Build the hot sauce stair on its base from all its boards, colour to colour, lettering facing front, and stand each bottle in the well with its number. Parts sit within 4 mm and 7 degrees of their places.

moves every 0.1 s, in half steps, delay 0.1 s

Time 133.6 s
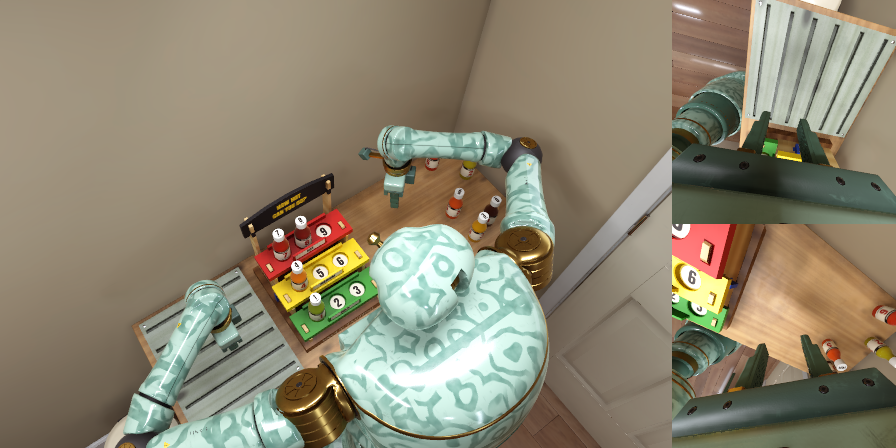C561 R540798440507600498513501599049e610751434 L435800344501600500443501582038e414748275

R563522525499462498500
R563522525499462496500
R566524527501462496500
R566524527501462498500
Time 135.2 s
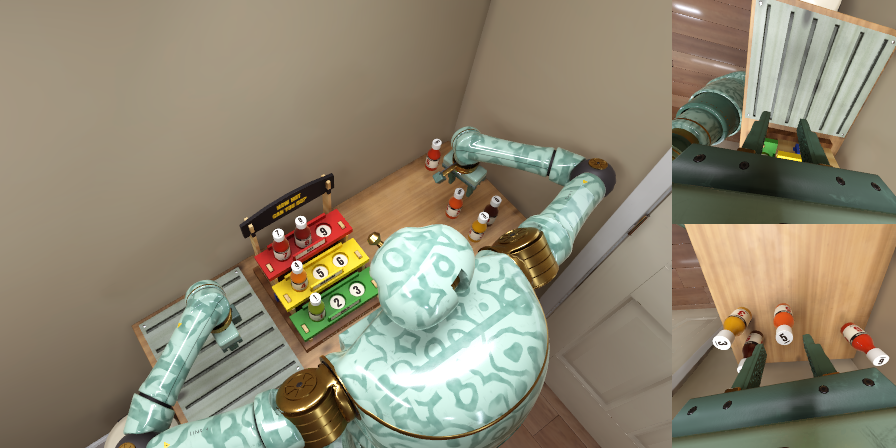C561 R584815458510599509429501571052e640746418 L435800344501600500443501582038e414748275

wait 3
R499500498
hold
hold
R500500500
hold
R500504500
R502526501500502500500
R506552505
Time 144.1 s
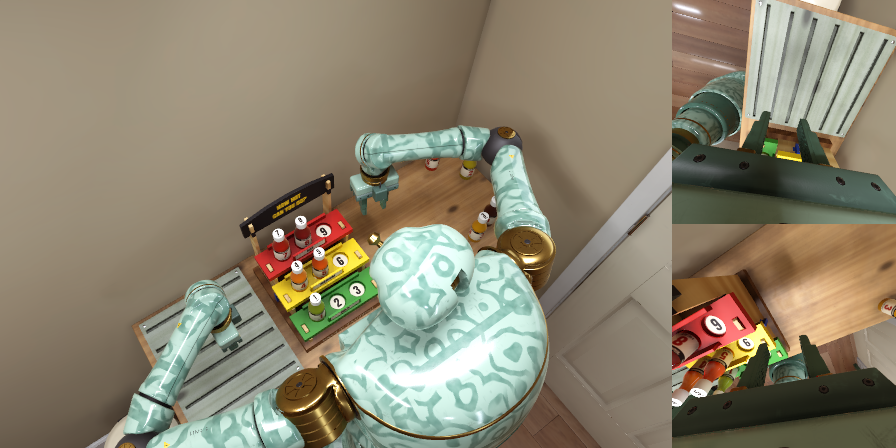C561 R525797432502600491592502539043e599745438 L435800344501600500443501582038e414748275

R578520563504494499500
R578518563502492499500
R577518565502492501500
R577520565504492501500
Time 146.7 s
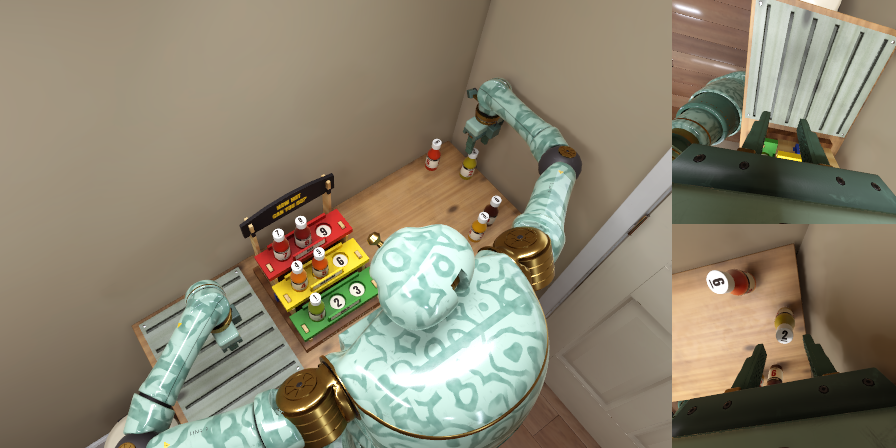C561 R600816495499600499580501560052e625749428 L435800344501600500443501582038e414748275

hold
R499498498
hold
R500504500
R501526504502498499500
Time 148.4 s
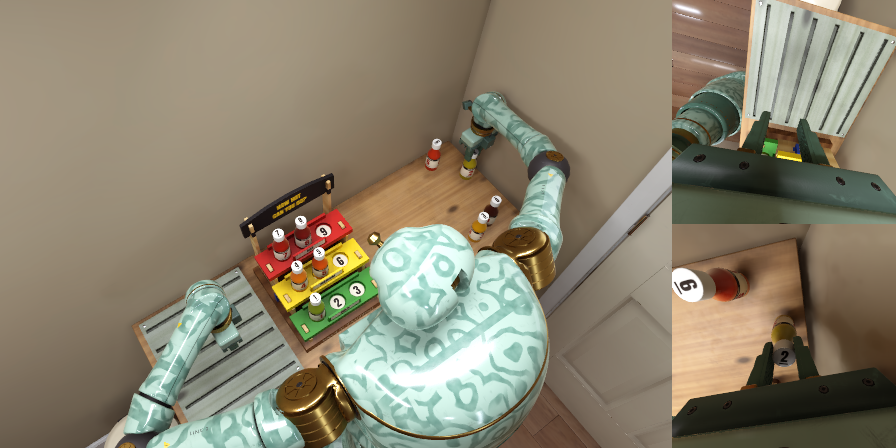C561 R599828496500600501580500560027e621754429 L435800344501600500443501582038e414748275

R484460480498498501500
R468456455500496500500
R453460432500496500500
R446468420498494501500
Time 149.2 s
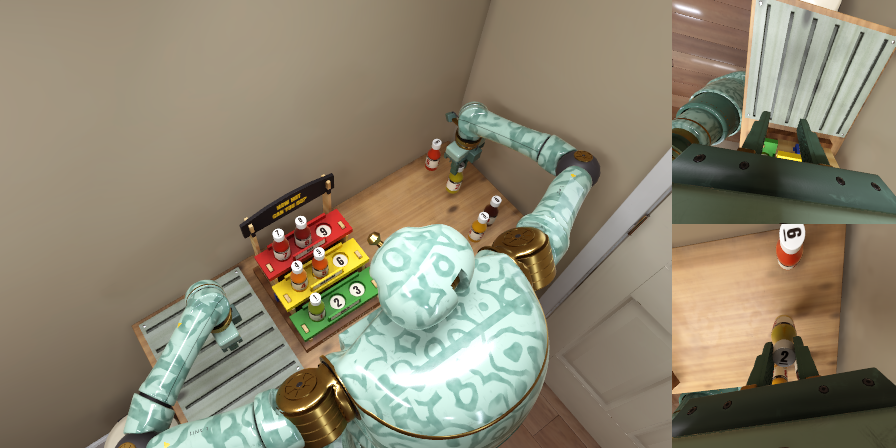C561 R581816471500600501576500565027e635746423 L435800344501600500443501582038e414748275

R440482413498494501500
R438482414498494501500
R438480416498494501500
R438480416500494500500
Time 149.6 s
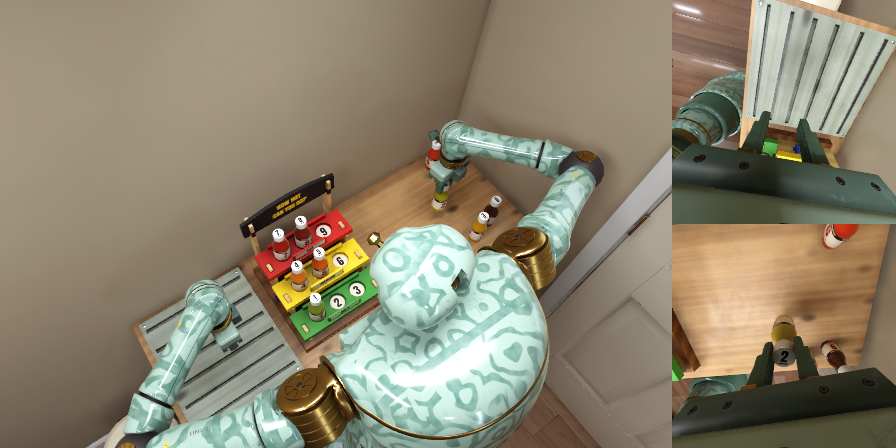C561 R568812452500600500573500569027e633746423 L435800344501600500443501582038e414748275

R438480416500494500500
R437482418498494501500
R437482418498494501500
R437482418500494500500
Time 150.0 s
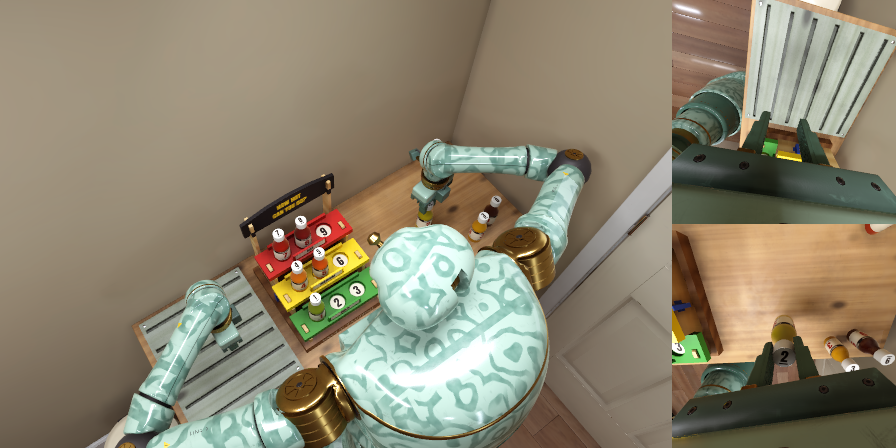C561 R555808434500600500570500572027e625750428 L435800344501600500443501582038e414748275

R437482418500494500500
R435482419498494501500
R434482421498494501500
R432484424500494500500
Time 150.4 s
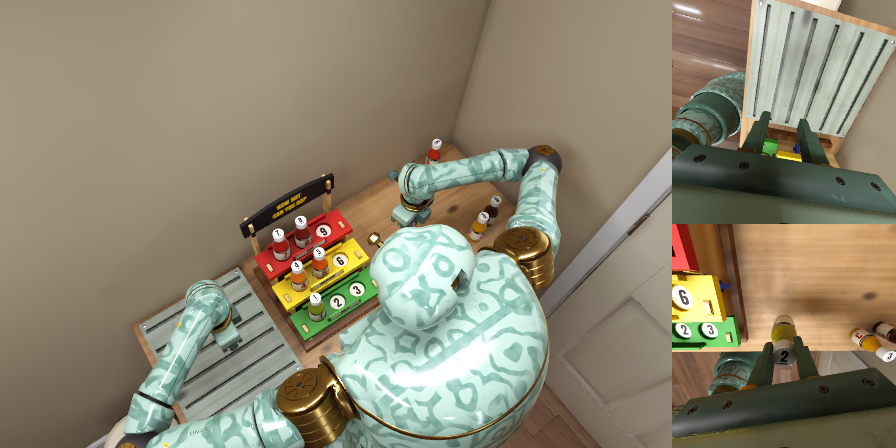C561 R541805416500600500566500575027e608753434 L435800344501600500443501582038e414748275

R430486424500494500500
R427486425499494502500
R425486428499494502500
R423488435500494500500
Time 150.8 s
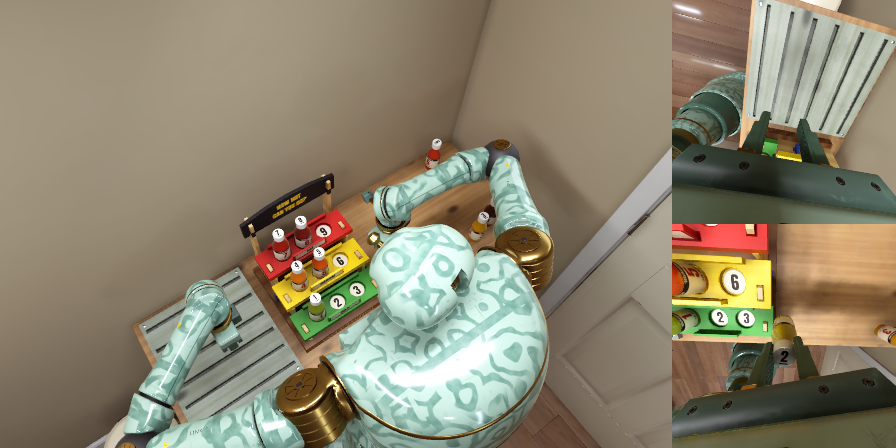C561 R525802400500600500563500578027e584753437 L435800344501600500443501582038e414748275

R418492438500494500500
R416494441e397504473
R420496446499496502500
R433504457499494502500
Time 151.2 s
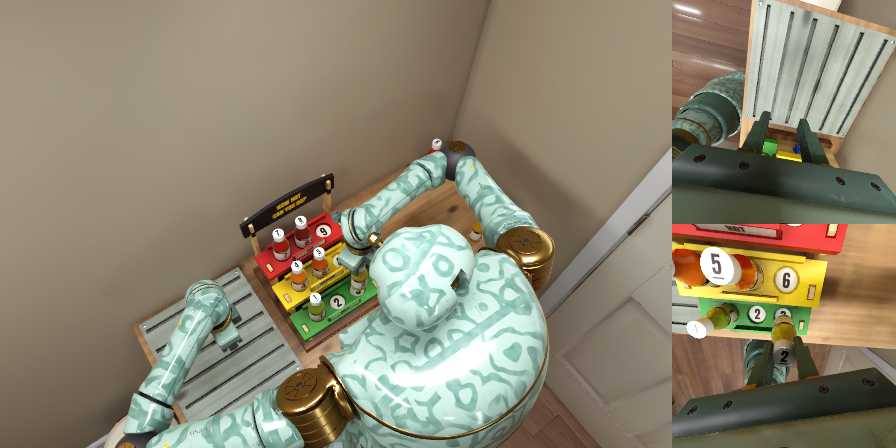C561 R507801386501600501560499580027e560752431 L435800344501600500443501582038e414748275

R449510467
R472508481
hold
hold
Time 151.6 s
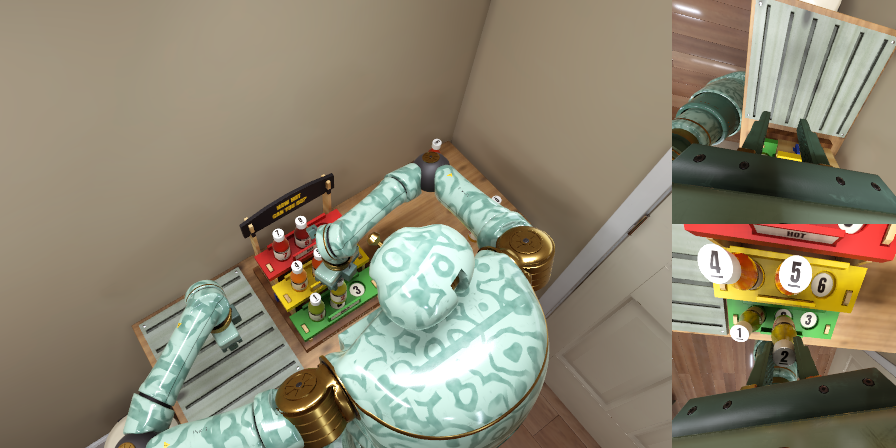C561 R498802380500600501558500582027e552753428 L435800344501600500443501582038e414748275

hold
hold
hold
R501524504500498500500
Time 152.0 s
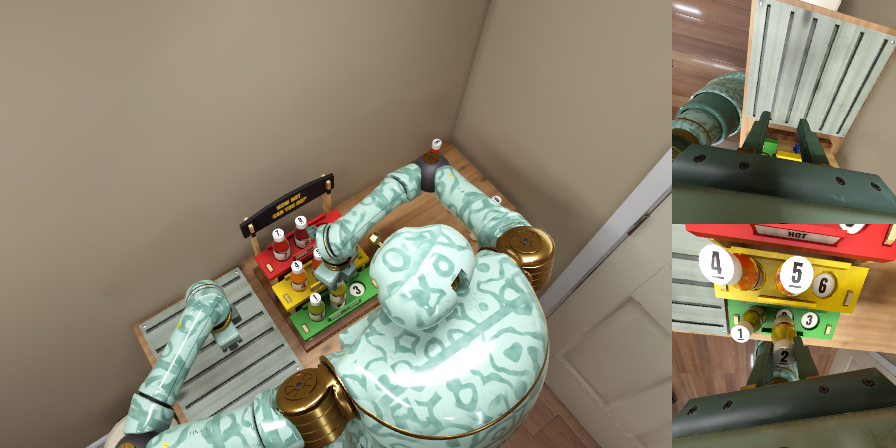C561 R498802380500600500558500582027e553753428 L435800344501600500443501582038e414748275

R500546506e512544490
R499540504
R501526502
R502520499
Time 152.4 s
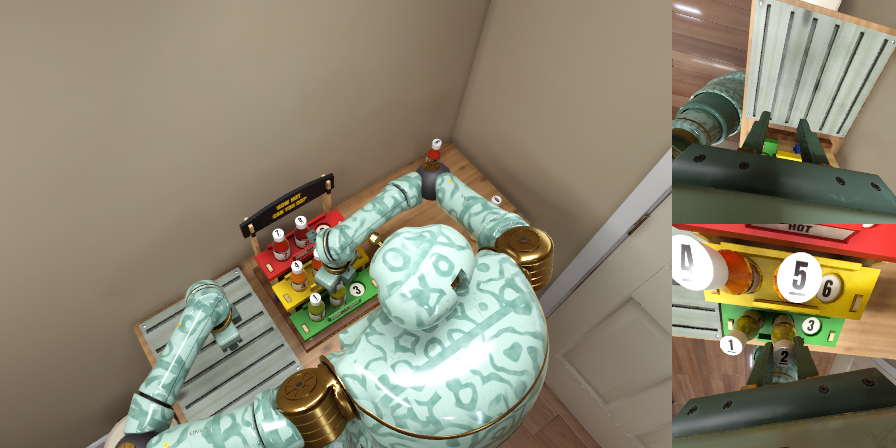C561 R498811381500600500557500582027e555761426 L435800344501600500443501582038e414748275

R501520498
R501512498
hold
hold
R502504499500500500513
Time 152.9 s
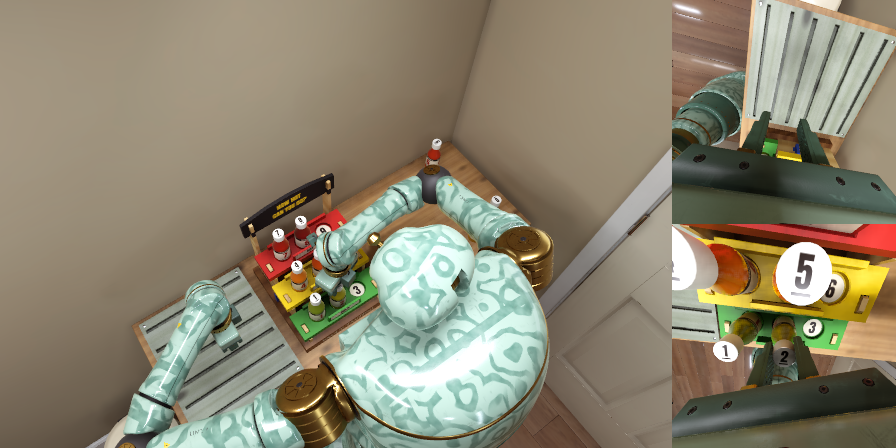C561 R498813381499600500557500582027e555762425 L435800344501600500443501582038e414748275

hold
hold
hold
R500480500
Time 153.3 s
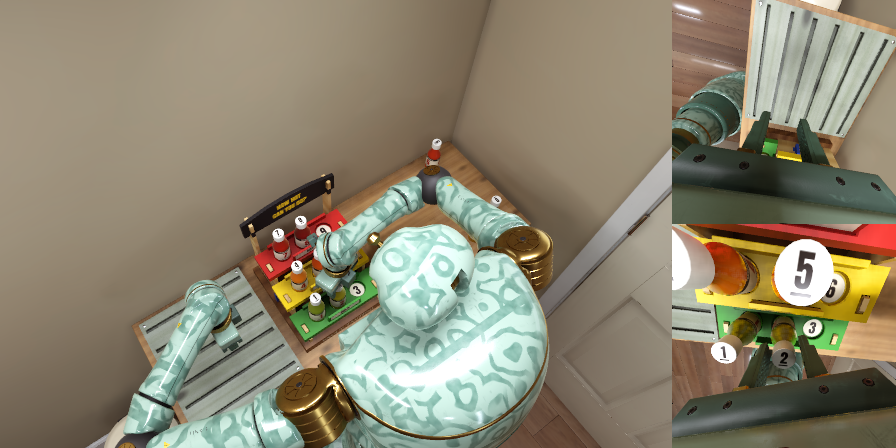C561 R498814381500600500557500582040e555763425 L435800344501600500443501582038e414748275

R500446500
R515430510500506500500e503448524
R546440529500514500500e539454535
R573462546500520500503e572464540
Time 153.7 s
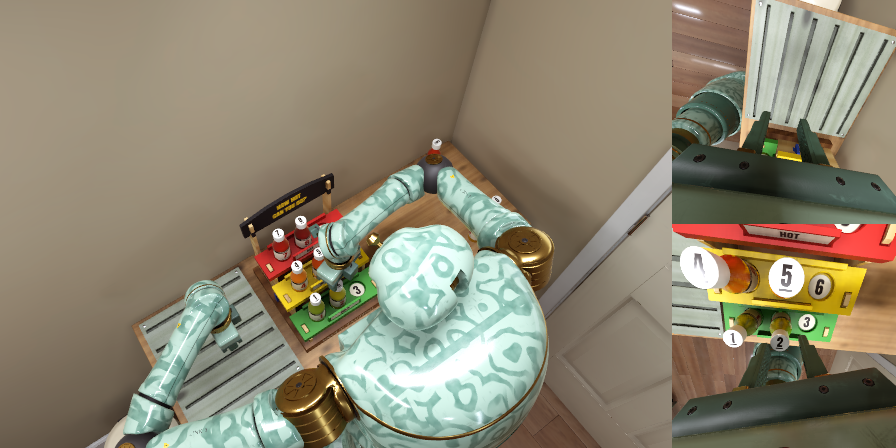C561 R502802384499600501561500579040e558753430 L435800344501600500443501582038e414748275

R588482554499524498500e596478539
R591496557499524498500e611490533
R592502559499524498500e618496520
R592506559499524498500
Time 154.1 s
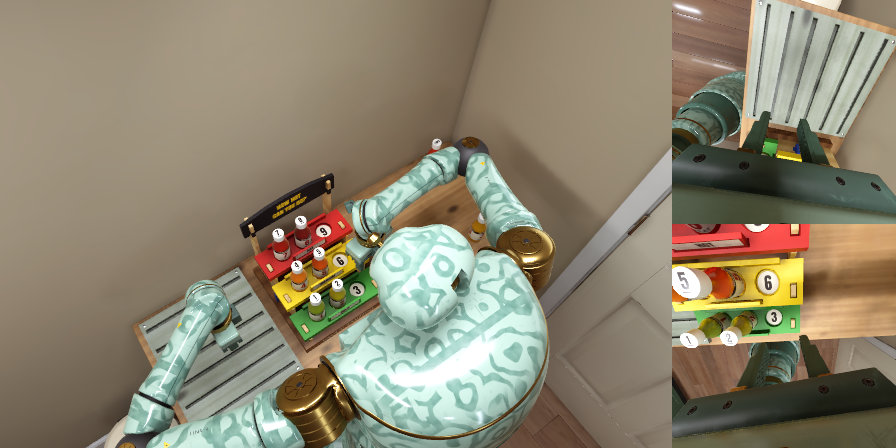C561 R521800396499600500574500567043e581750437 L435800344501600500443501582038e414748275

R593506556500524500500
R593506556500524500503
R591508557499524498500
R592510559501524498500
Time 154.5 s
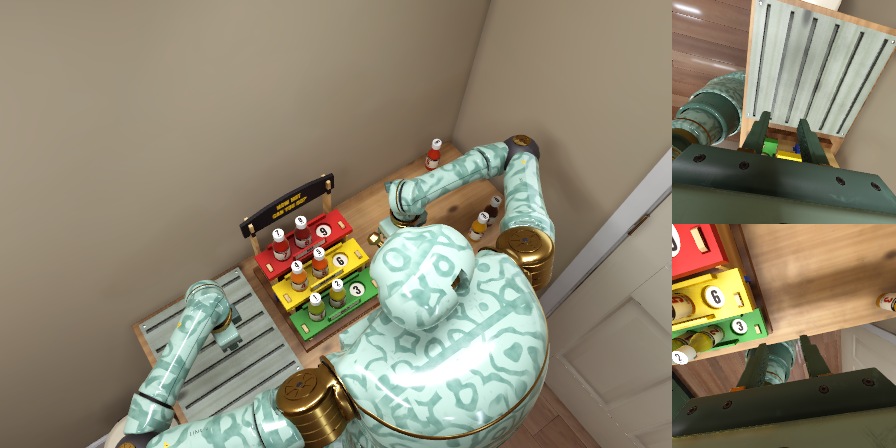C561 R541801409499600500585501552046e610748435 L435800344501600500443501582038e414748275

R592510559501524498500
R591510557499524498500
R589512558500524500500
R589516558502524499503
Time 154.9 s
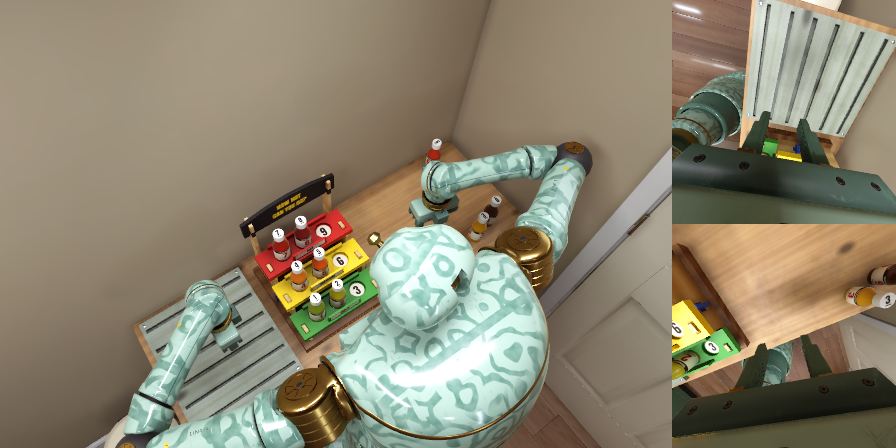C561 R561804422499600500593501536046e634742424 L435800344501600500443501582038e414748275

R591516557502524499500
R591518555500524500504
R589520556500524500500
R587520558500524500500
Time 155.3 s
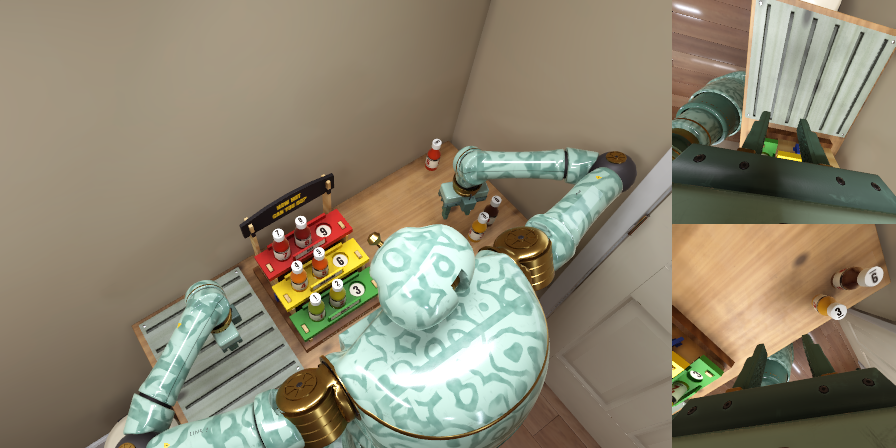C561 R581808435499600500598501518050e648734412 L435800344501600500443501582038e414748275

R589520558502524499500
R589522556502522499500
R586520554500522500500
R576518549500520500503
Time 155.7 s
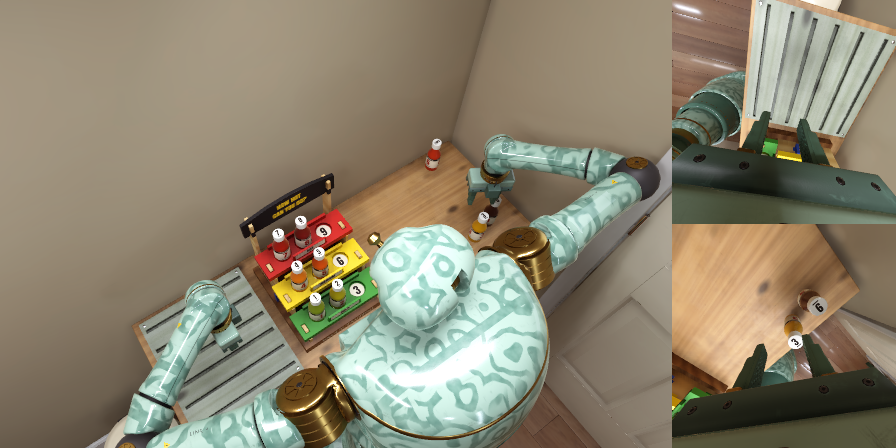C561 R600813447499600500600501501050e653729405 L435800344501600500443501582038e414748275

R564516540502518499500
R543510527501512498500
R520504511
hold
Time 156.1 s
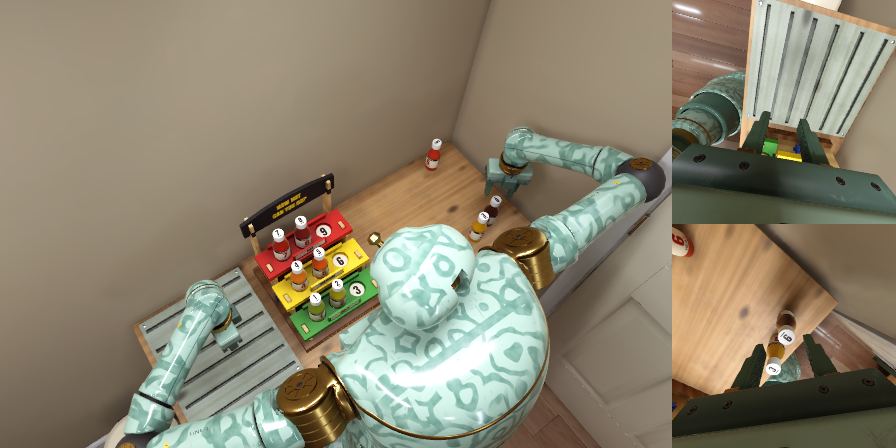C561 R610815453499600500600501492053e653728404 L435800344501600500443501582038e414748275

hold
hold
hold
R502528499500504500500
R501556498500506500500
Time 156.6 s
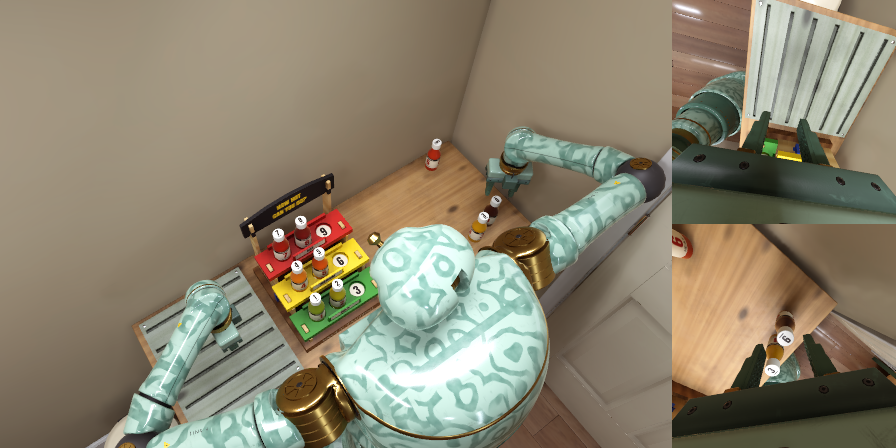C561 R610816453500600501600500491053e653729405 L435800344501600500443501582038e414748275

R501562498
R501552498
R501528498
hold
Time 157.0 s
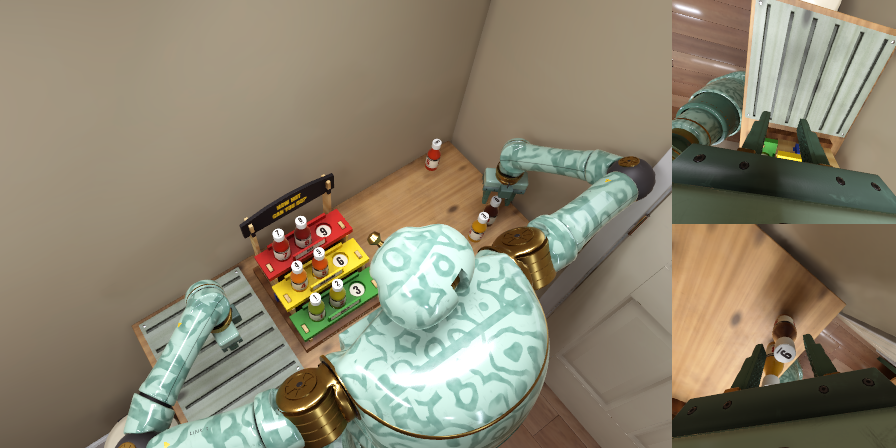C561 R610828453500600500599500489053e651733408 L435800344501600500443501582038e414748275

R500498500
R500498500500500500460
R500500500500500500460
R500500500500500500460
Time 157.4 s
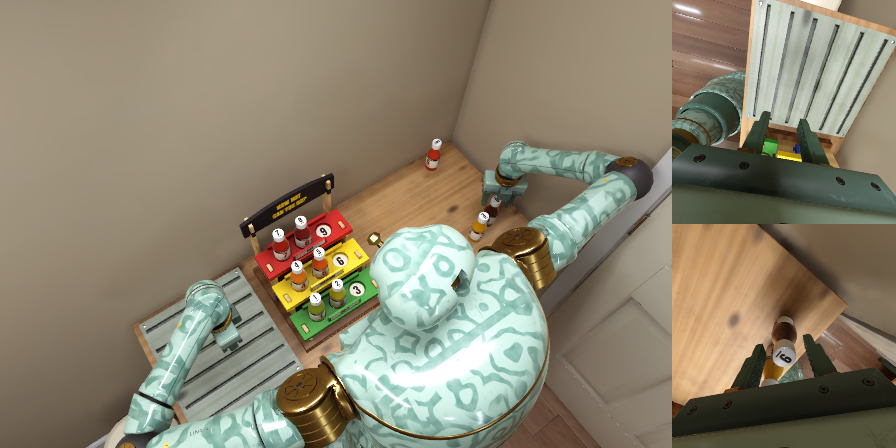C561 R610829453500600500599500489030e651733408 L435800344501600500443501582038e414748275

R500500500500500500490
R500496500500498500490
R500476500500490500490
R500458500501482502500
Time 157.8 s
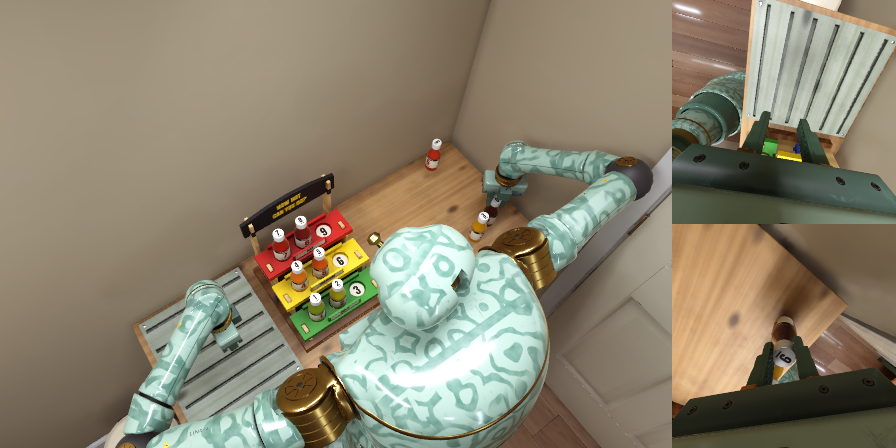C561 R610828453500600500600500491027e651732408 L435800344501600500443501582038e414748275

R498468499501486502500
R499486498
hold
hold
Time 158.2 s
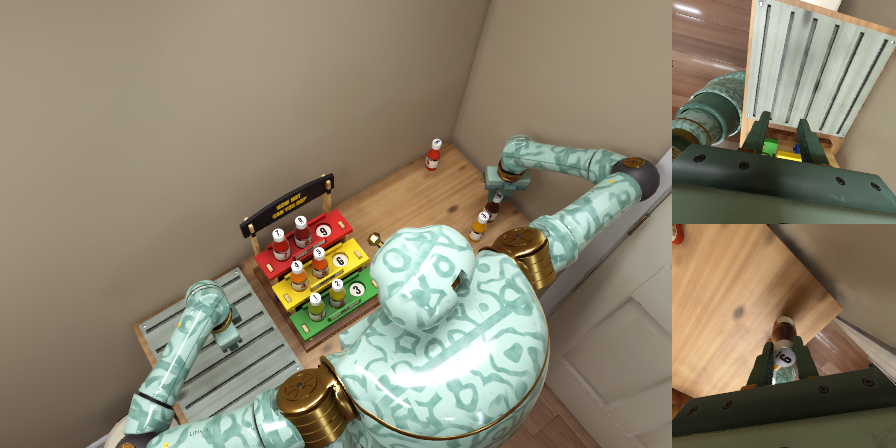C561 R610823453499600500600501499027e652730406 L435800344501600500443501582038e414748275

R496474499500484500500
R487450499500468500500
R480444497500464500500
R472448496500464500500
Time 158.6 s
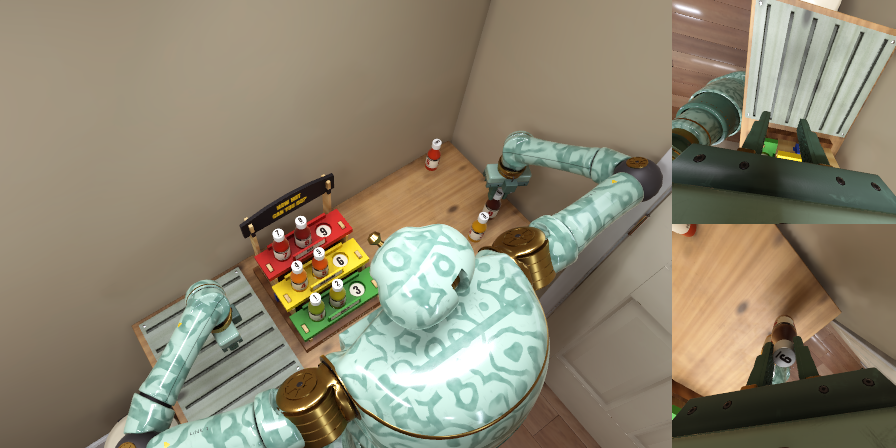C561 R609816453499600500599501514027e653728405 L435800344501600500443501582038e414748275

R463454496500464500500
R457462496500464500500
R451468495500462500500
R446474493498462501500
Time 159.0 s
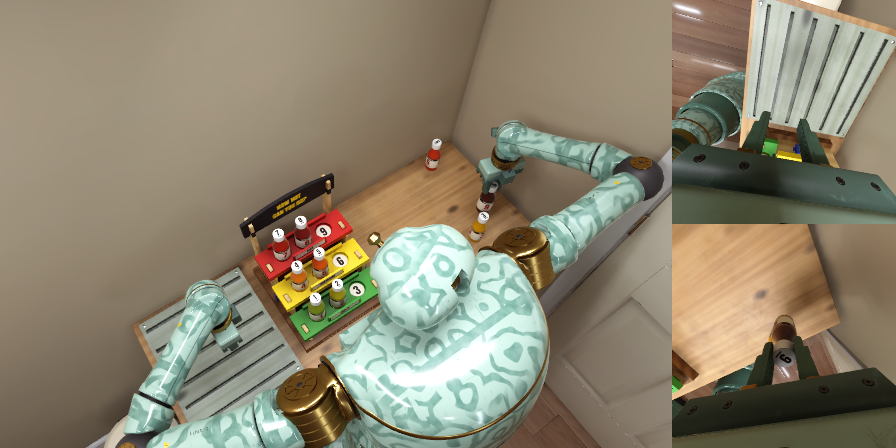C561 R600807452499600500591500541027e652729407 L435800344501600500443501582038e414748275

R446480493498464501500
R444482493500464500500
R444484493500464500500
R441486492501464502500
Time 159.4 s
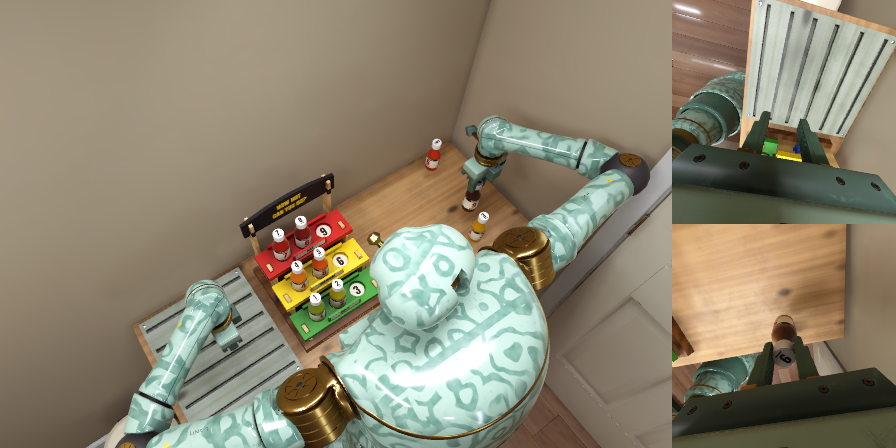C561 R588802450500600500576500565027e647734413 L435800344501600500443501582038e414748275

R441486490501462502500
R443484491500464500500
R445484491500464500500e469512530
R445486489501464502500
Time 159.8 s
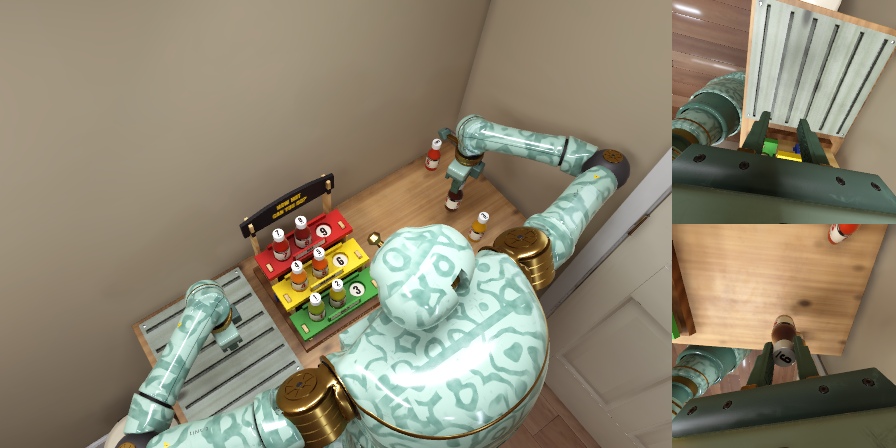C561 R575799449500600500555500584027e640738419 L435800344501600500443501582038e414748275

R444484487501464502500
R444484487500464500500
R444484487500462500500
R444486487500462500500
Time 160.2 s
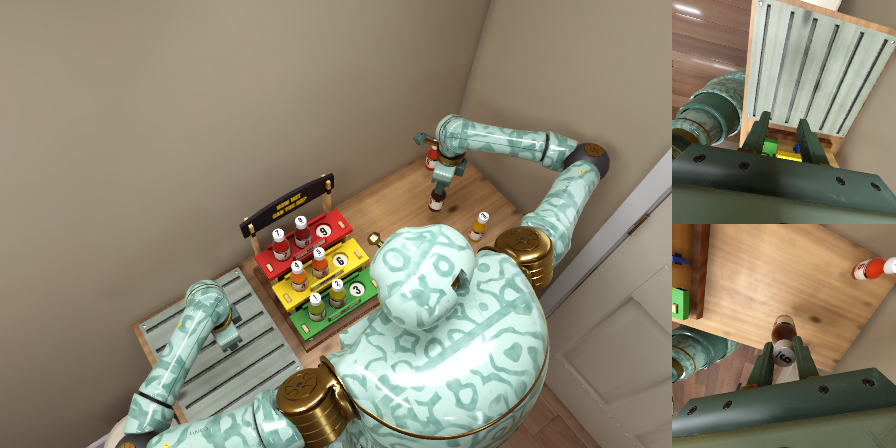C561 R563796446500600500529500596027e632741426 L435800344501600500443501582038e414748275

R444486485500464500500
R446484484501464502500
R446484484501464502500
R446486484500464500500
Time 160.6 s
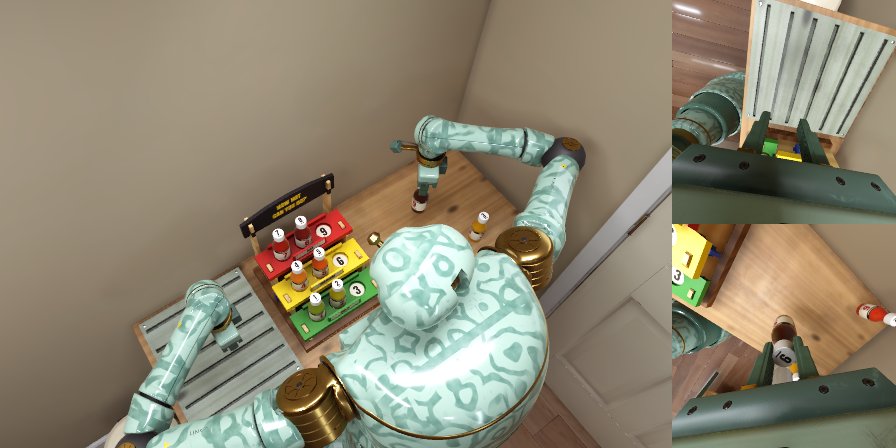C561 R551793443499600500501500600027e621743431 L435800344501600500443501582038e414748275

R446486484500464500500
R445484482500464500500
R446484484500464500500
R447484482501462502500
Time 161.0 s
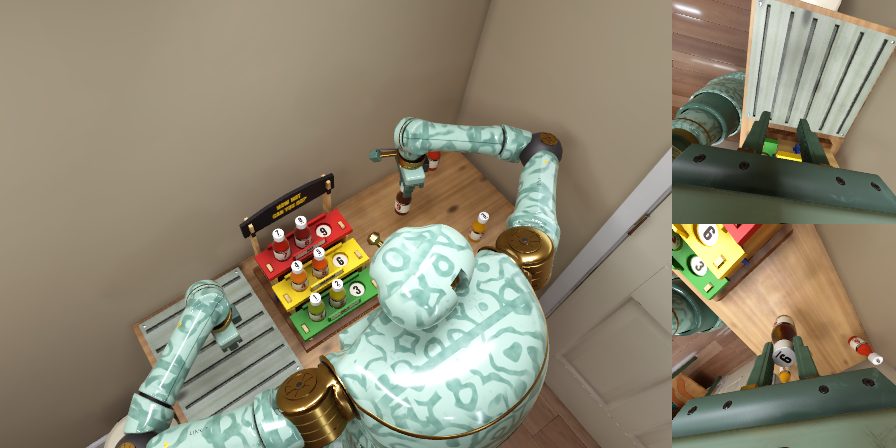C561 R539790440500600500473500596027e609744436 L435800344501600500443501582038e414748275

R447484482501462502500
R448484484500464500500
R445486482500464500500
R445484482501464502500
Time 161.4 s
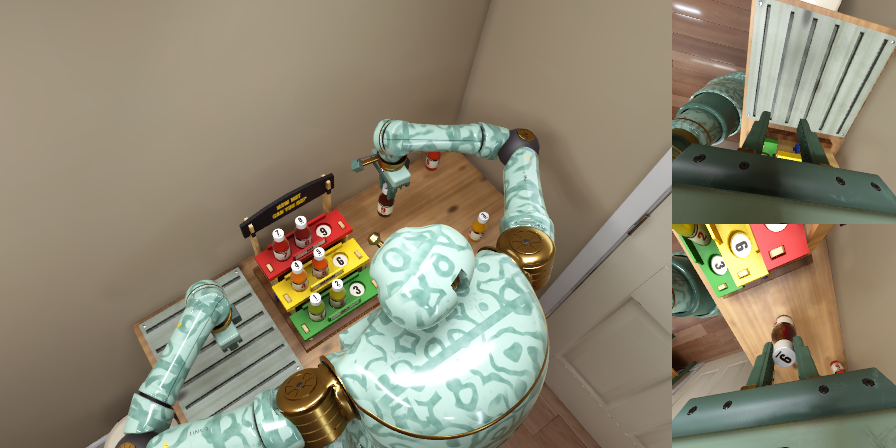C561 R527787436500600500447500585027e597744438 L435800344501600500443501582038e414748275

R447484482500464500500
R448484479500464500500
R446484480501464502500
R447484482501464502500
